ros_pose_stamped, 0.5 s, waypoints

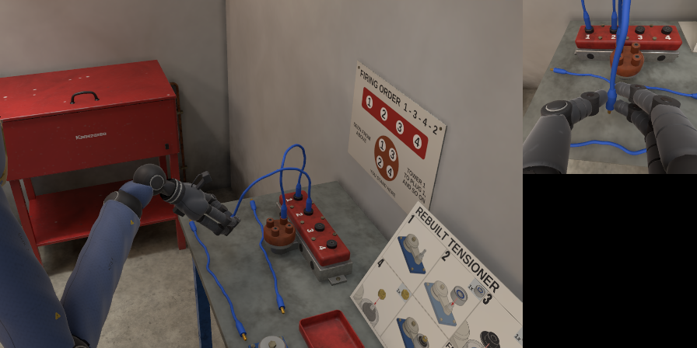R 655 -154 977, 74 0 -67, -7 -99 -9, 8, tips 0 -14 176, 15 16 178, -15 17 178. Base. Camera 230 -1244 1865, 36 76 -54, 90 -43 1
pose: {position: {x: 0.6550, y: -0.1539, z: 0.9774}, orientation: {x: -0.913, y: 0.050, z: -0.404, w: 0.025}}
gripper: {position: 0.0083}
thumb: {thumb_x: 0.0000, thumb_y: -0.0141, thumb_z: 0.1763}
index: {index_x: 0.0152, index_y: 0.0161, index_z: 0.1778}
middle: {middle_x: -0.0152, middle_y: 0.0173, middle_z: 0.1777}
base: {forward: 0.0000, left: 0.0000, turn_left: 0.000}

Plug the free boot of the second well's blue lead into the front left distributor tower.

pose: {position: {x: 0.7403, y: -0.1734, z: 1.0234}, orientation: {x: -0.821, y: -0.037, z: -0.569, w: 0.004}}
gripper: {position: 0.0000}
thumb: {thumb_x: 0.0000, thumb_y: 0.0005, thumb_z: 0.1698}
index: {index_x: 0.0152, index_y: 0.0044, index_z: 0.1737}
middle: {middle_x: -0.0152, middle_y: 0.0084, middle_z: 0.1743}
base: {forward: -0.0002, left: 0.0007, turn_left: 0.000}
